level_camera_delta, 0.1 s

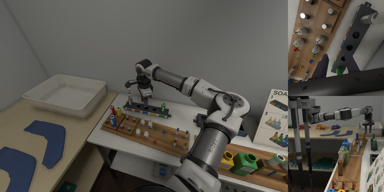R 2 486 512, 1 100 0, -32 0 95, 40. Base. Camera 1426, 0 65 76, 100 0 0

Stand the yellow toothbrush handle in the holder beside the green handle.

R446500494500503501500 B500500500
